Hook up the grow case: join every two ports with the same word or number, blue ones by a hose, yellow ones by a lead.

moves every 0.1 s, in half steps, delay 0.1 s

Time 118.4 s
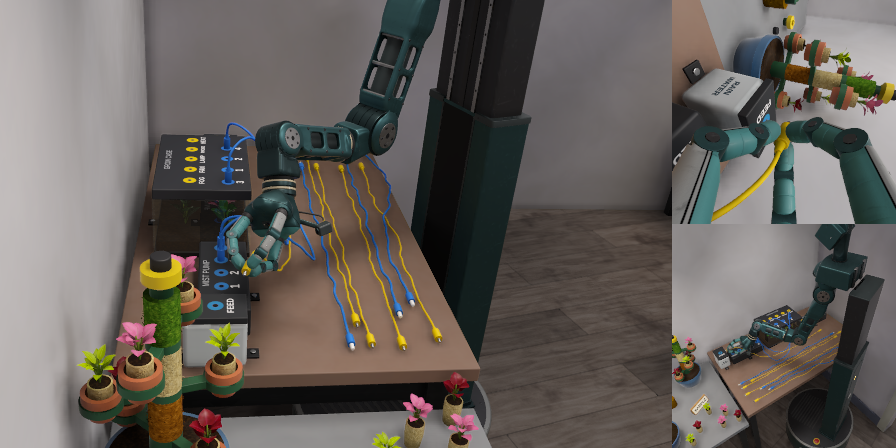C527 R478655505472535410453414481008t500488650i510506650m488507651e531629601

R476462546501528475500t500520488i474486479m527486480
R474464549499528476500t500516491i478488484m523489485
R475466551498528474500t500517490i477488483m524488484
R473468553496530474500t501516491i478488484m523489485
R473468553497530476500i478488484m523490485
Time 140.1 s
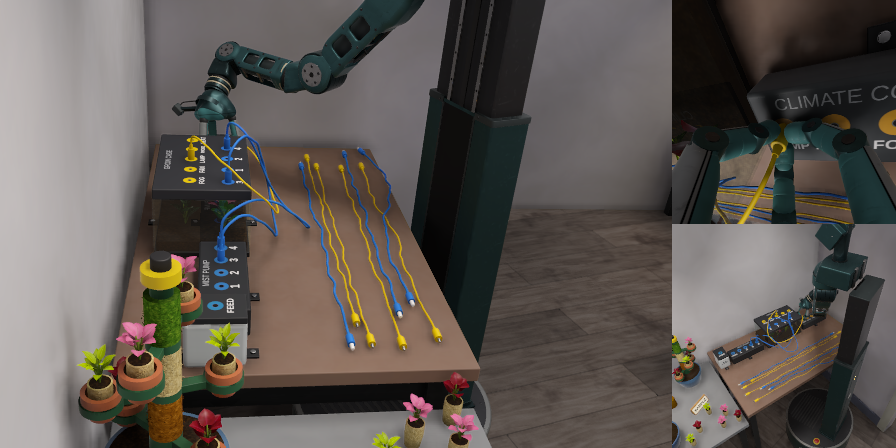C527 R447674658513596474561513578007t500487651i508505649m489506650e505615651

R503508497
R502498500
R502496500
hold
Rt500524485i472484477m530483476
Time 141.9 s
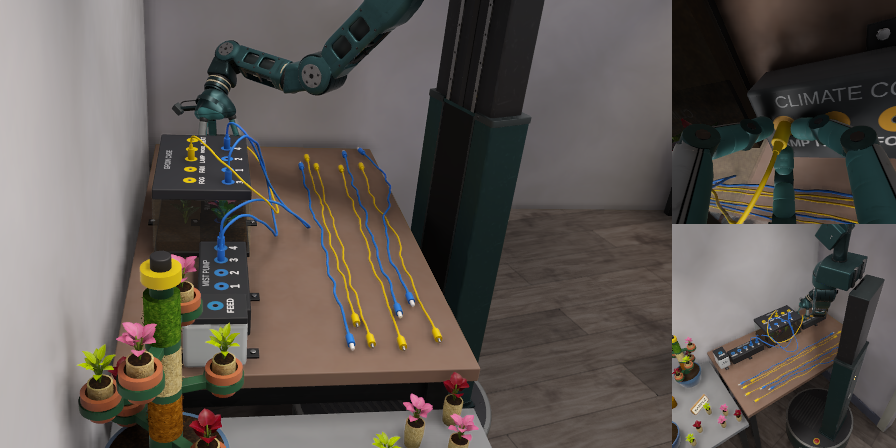C527 R447673658514596475561512578021t500480651i515509651m483510651e505615651

R497470507t500485501i514508501m487508501
R492452518t500485501i514508501m486508501
R487438532t500490500
R481424543t500495500m495503500
R486420546
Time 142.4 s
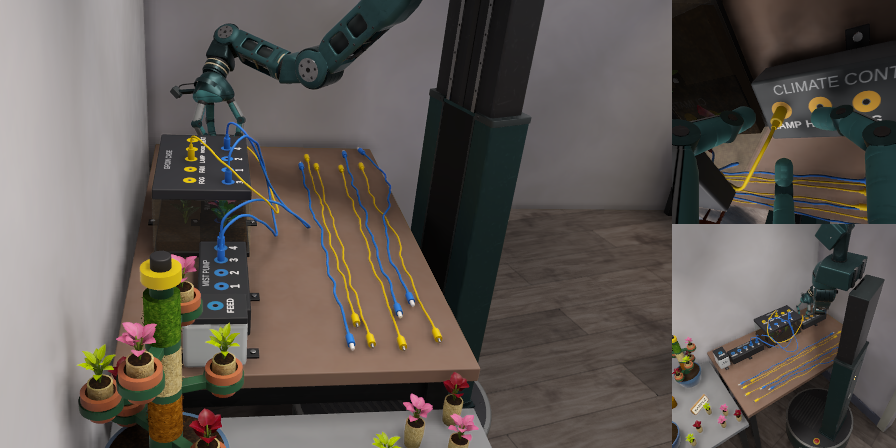C527 R445662663514596475561512578059t500462652i532519652m467519653e503613653

R506440538506504507500
R530468524511508514500
R554490512517512519500
R565496508522512524500t500503500i498499500m503498500
R576506508526512523500t500508500i493496500m507496500
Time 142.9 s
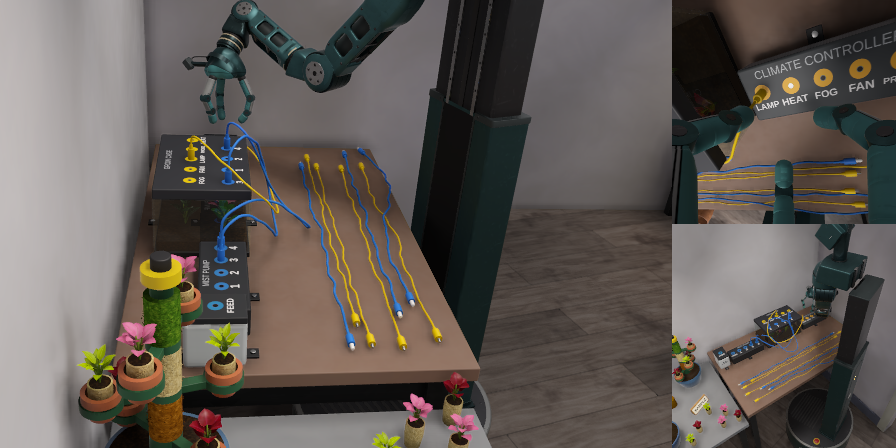C527 R451652671501599483565512575061t500461652i533519652m466520653e508615655

R578512509527510521500t500512500i490494500m511494500
R578518509529508518500t500512500i490494500m511494500
R578524509531508518500t500503499i496498499m504498499
R578530509534508515500t500514495i483490493m517490492
R576534508536506513500t500504500i497498500m503498500
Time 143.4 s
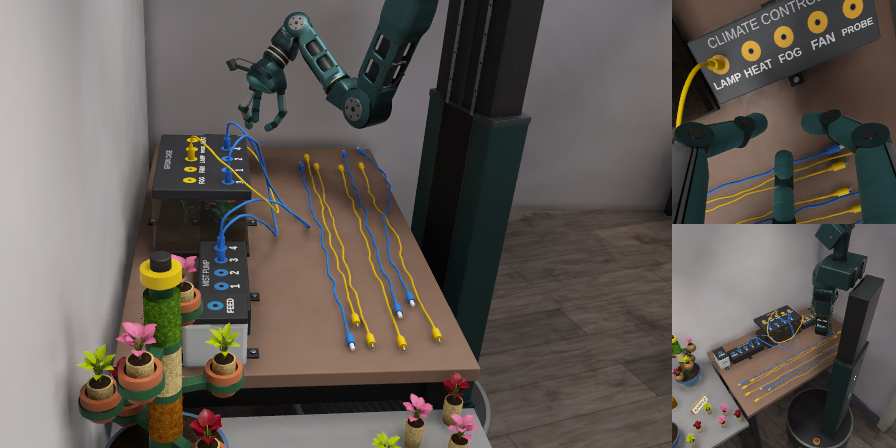C527 R470656674482598509569506572035t500474652i522513652m478513652e531629641

R567538507535506509500t500507498i491495497m509495497
R561542507534506507500t500516492i480489488m520488488
R553544507536508506500t500502500i498499500m502499500
R546546506538508504500t500492504i509505505m490506505
R540544505537508502500
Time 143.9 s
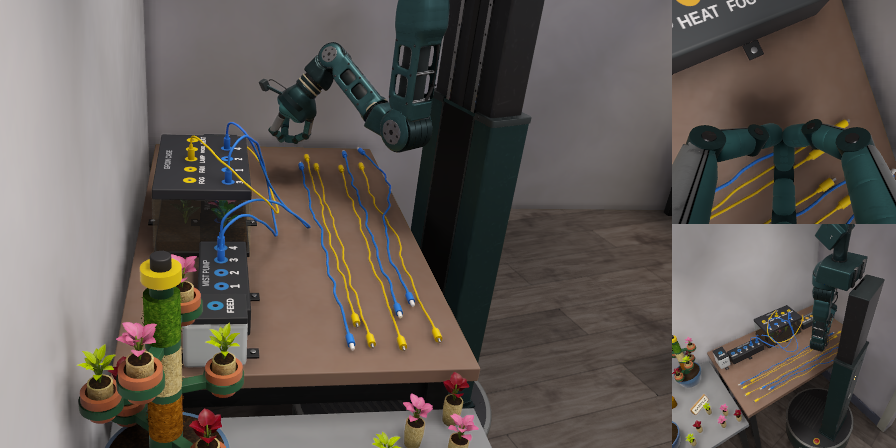C527 R486666677476588541574490567005t500487648i509505647m492505647e551634619

R534542505535508500500
R526540505534510498500
R521538503536512496500i502501501
R517536504536514496500
R513532503534514496500
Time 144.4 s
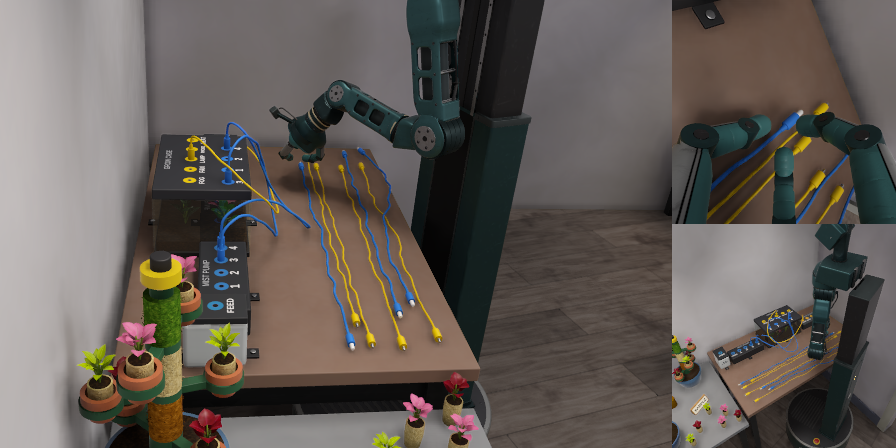C527 R494676679482571568579469553027t500478652i519511652m481511652e566631606

R507526503528512498500
R502520502520508500500
R498512502510504500500
hold
hold
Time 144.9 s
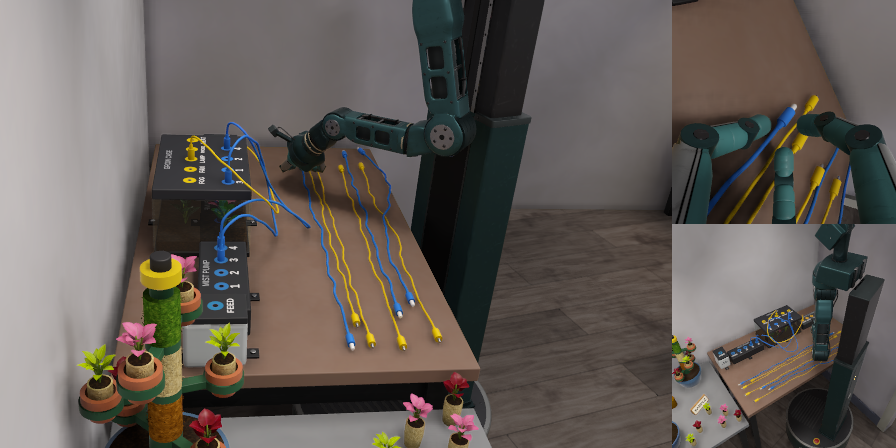C527 R496681680489557581582459540028t500478652i519511653m481511652e573629608

hold
R503504514
R506510527
R508512535
R505512534500498500500
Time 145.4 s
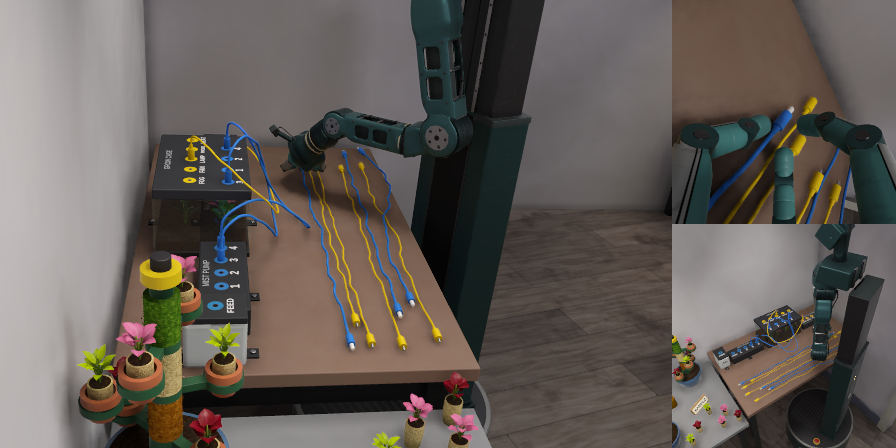C527 R496683684489558581582459540028t500478652i519511653m481511652e571630607

R503516530
R499520525
R500520516
R500514508
R500510502
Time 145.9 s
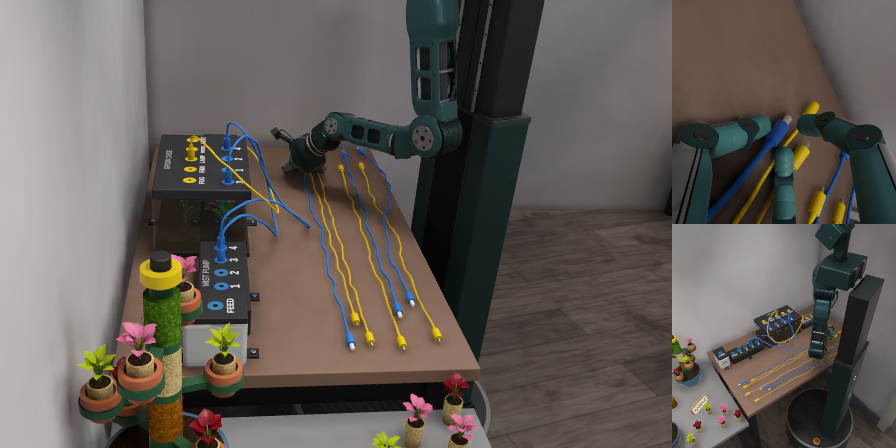C527 R497686690488557581582459541027t500478652i519511653m482510651e565631607

Rm498501502
Rt500504501i496497500m501499502
hold
Rt500504500i495497500m502499501
R498508500i498499499m500500501
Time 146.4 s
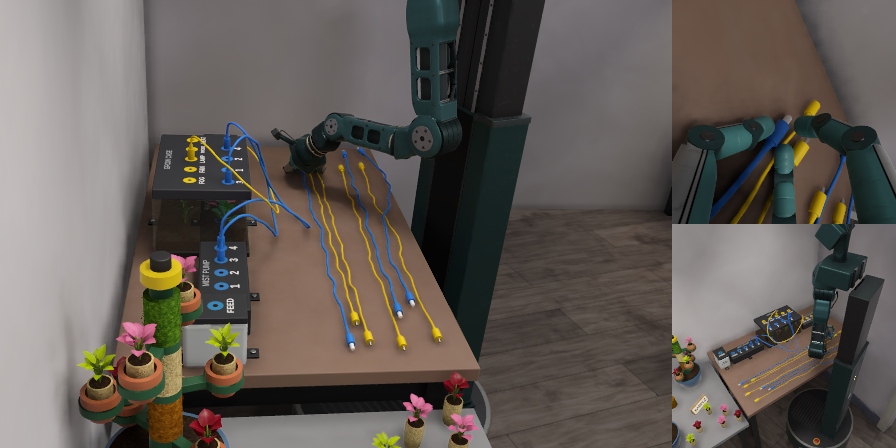C527 R497687691488557581582459541021t500481653i517510653m484509651e565631607

Rt500505498i494496497m504498498
Rt500509496i490494494m508495496
Rt500510496i488493494m511494495
Rt500509496
R498500500
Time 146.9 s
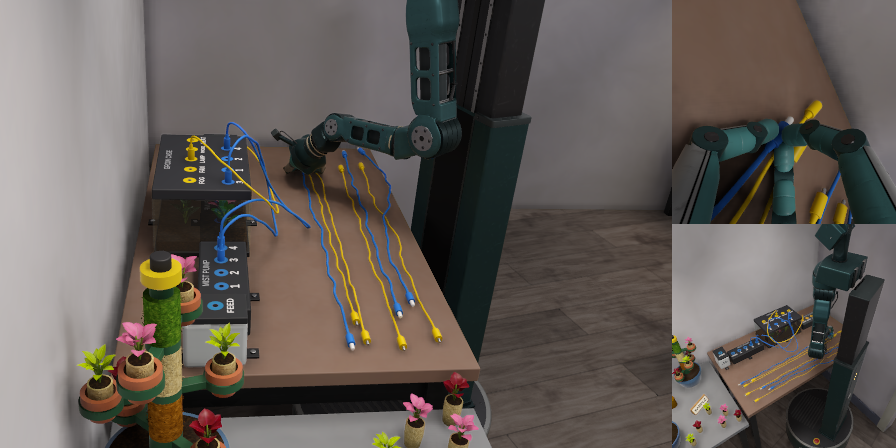C527 R497687691488557581582459541005t500486651i505503647m488507650e565631607

R498492500t500509496
R496480501498498502500m510494495
R494468501500496508500
R488454509498492517500
R475442518497488525500
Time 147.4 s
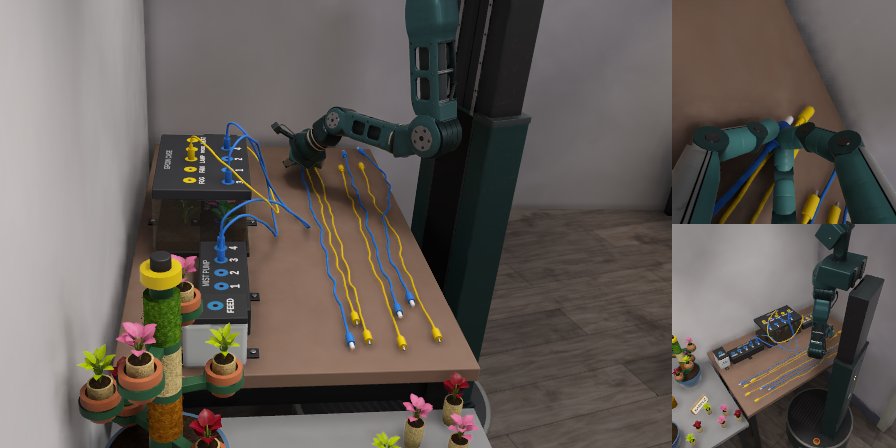C527 R496683691484557580582462543004t500486652i502501646m488507651e565631606

R459432528499486531500
R446432535499488533500
R437442539498492535500
R429456539498496537500
R424478536498502537500
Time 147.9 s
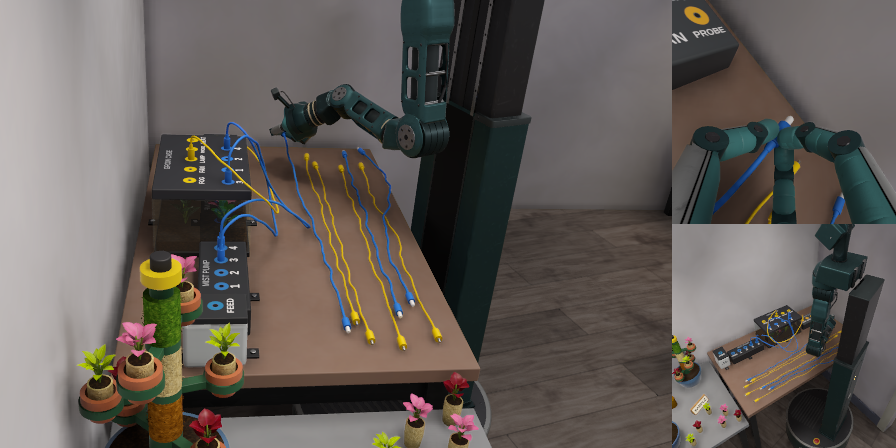C527 R482666699461551577585488551004t500486652i502501646m488507651e559632609

R421498530498506537500
R425516523498508535500
R436528516495510534500
R451532509494512528500
R462530504493512524500
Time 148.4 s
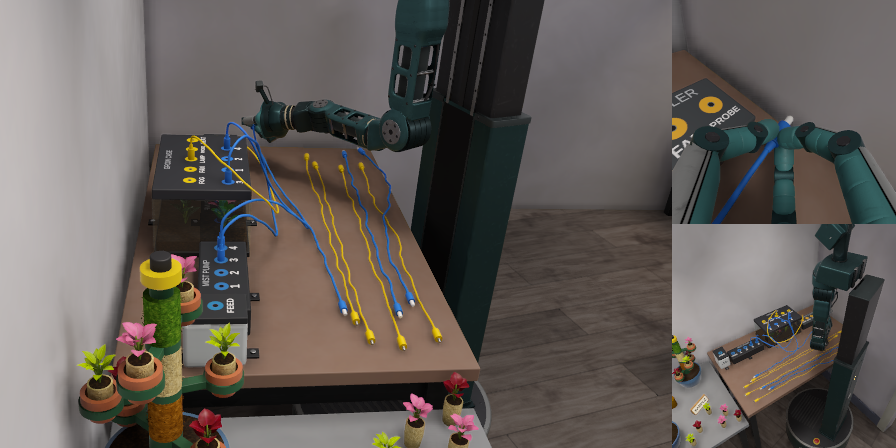C527 R463668705452540578588517545004t500486652i502501646m488507651e551634620

R472526502494510518500
R482520500496508511500
R488512501497504507500
hold
hold
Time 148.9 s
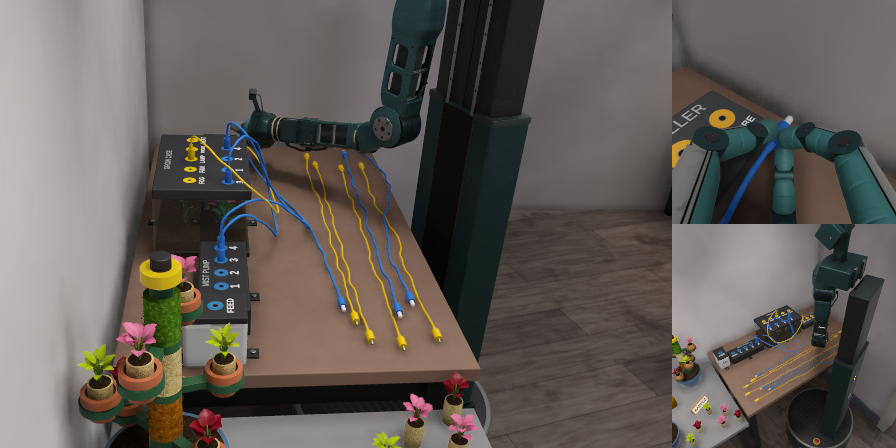C527 R458674706454538580588528538004t500486652i502501646m488507651e546634625

hold
R496504499t500508497i500500501m509495496
R491510498t500506498i503502502m506496497
R491510498t500505498i504502503m505497498
R494508499502502500500t500504498i505503503m504498498
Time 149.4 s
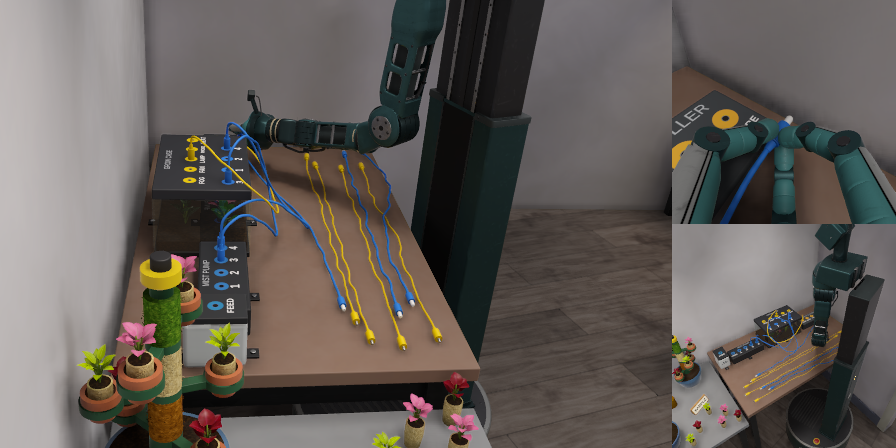C527 R457675706453537580588529538005t500486652i504502647m488507651e545633625

R494508499t500503499m503498499
R491510498t500502499i503502502m502499499
R489512498500500500500i503502501
R487512499m502499499
R487506499500500500500t500501500
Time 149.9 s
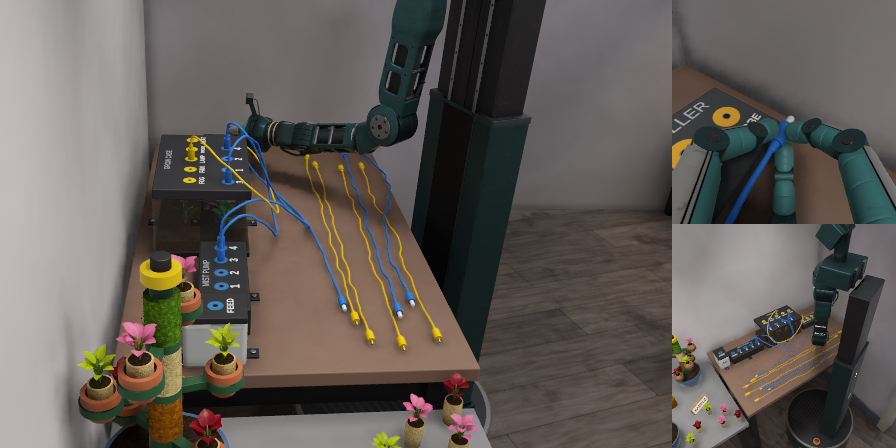C527 R456676706454536581588528537011t500486652i509505650m486508652e544633626

R494502499
Ri499500500m503499499
hold
Rm502499499
R498500500t500502498i496498498m504498498
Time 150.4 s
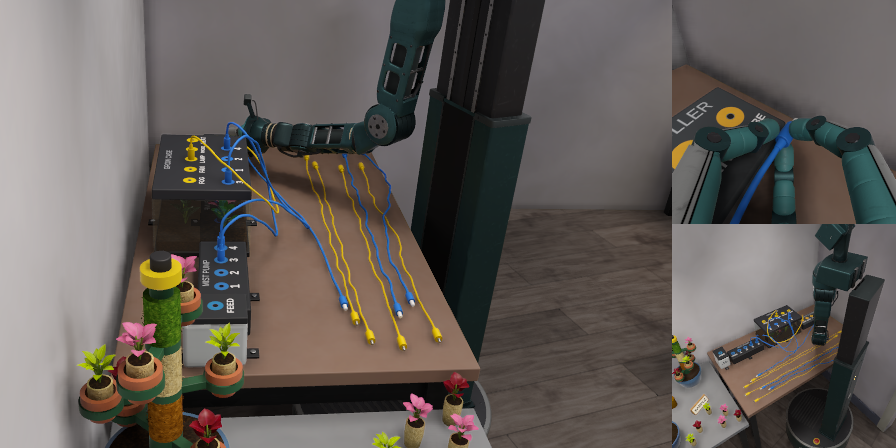C527 R455677705454536581588528537013t500486652i512507652m486508652e543633627

R504494499t500509495i488493493m512493493
R510486500t500517490i478487485m523487485
R514476499500498500500t500520488i474485481m527484480
R515468495498496500500t500516491i478487485m523486484
R513462485496492499500
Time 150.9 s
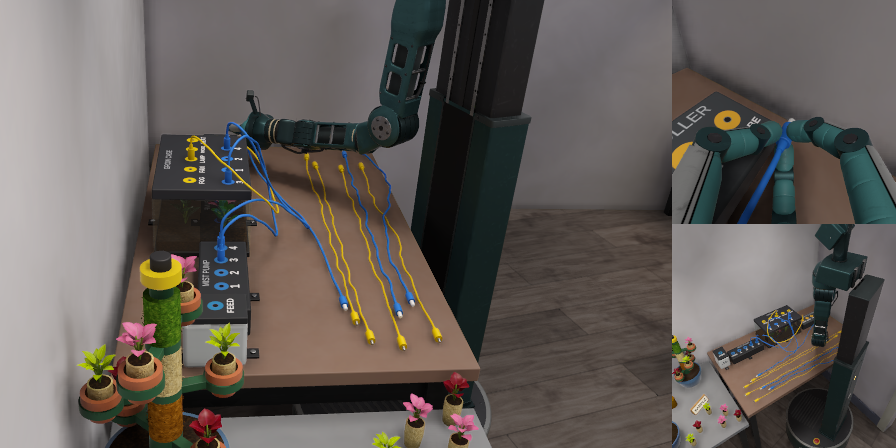C527 R457673705453536581588528538008t500489650i510506650m488507651e545633625

R509458475493488497500
R505454466489484496500
R501450457485478497500
R499444443483474496500
R497442433480470492500t500517490i477487483m525486482
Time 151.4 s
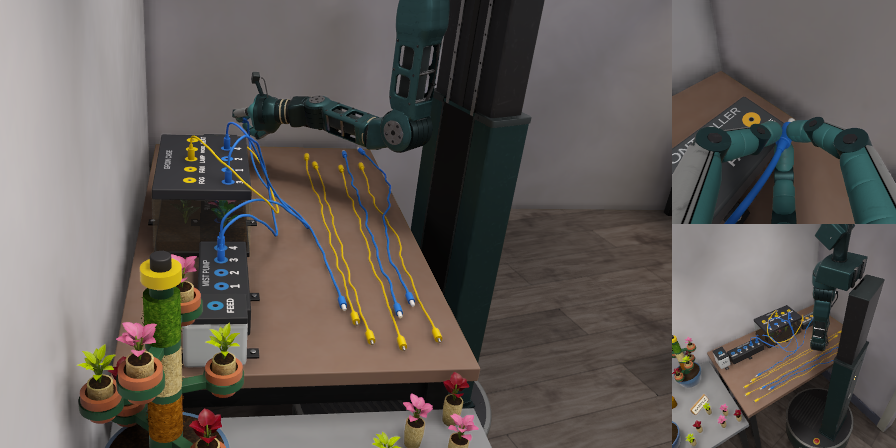C527 R458661697443544569582530548008t500489650i510506651m488507651e552634619

R493440424477470491500
R490440418475472491500t500519488i474485480m528484479
R489442412475472491500t500522486i471484476m531482475
R488442410475474491500t500523485i470483474m532482473
R488444410475474491500
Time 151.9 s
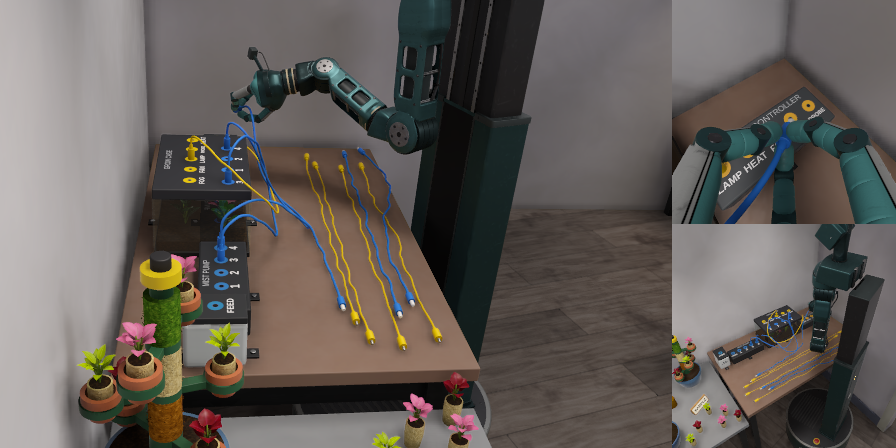C527 R456647675433561543571535561007t500489650i510506650m488507651e554633617

R486446409473474490500
R487448407473476488500
R487450407472476486500
R490456408474478483500
R490460410473478481500
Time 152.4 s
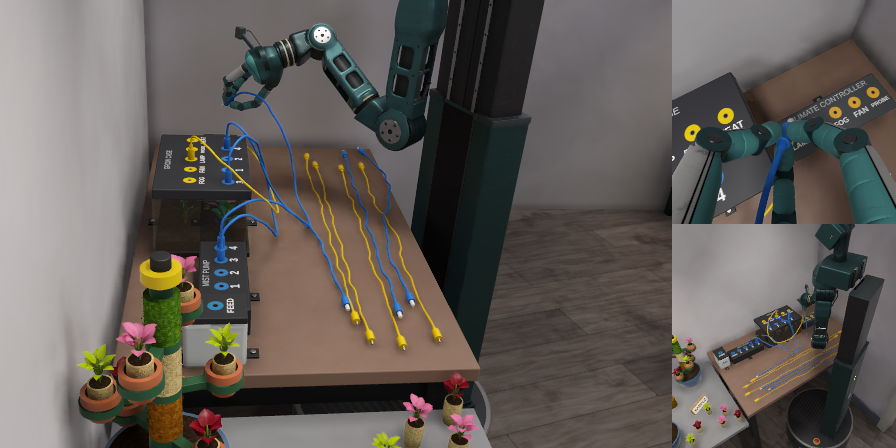C527 R454633650435575513562542567007t500489650i510506650m488507651e549634622

R493466413475478479500
R494472417474480477500t500520488i472485478m529483477
R496478425476480477500i474485479m528484479
R499486431480480474500t500521487i473484478m529483478
R501494438483480471500t500520488i473485479m528484479
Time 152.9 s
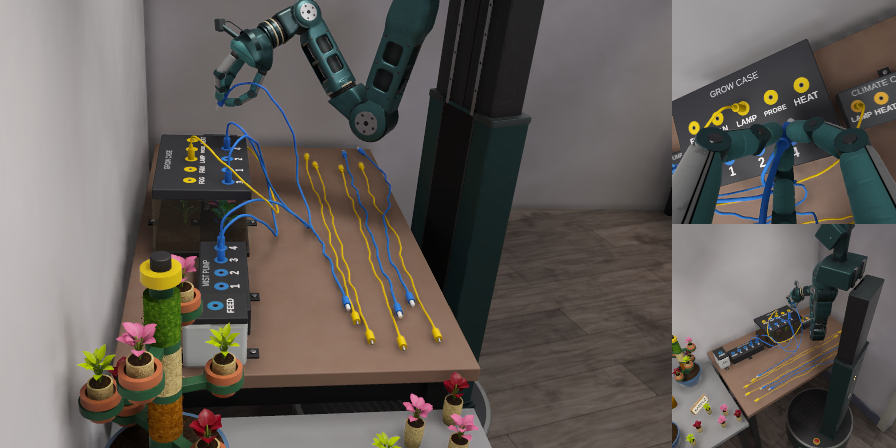C527 R453627630449585488558544568007t500489650i510506650m488507651e534632629

R502500444485480471500t500516491i478487484m523487484
R502508454487482470500
R504514462489482470500
R505520468493480469500
R505526474497478468500
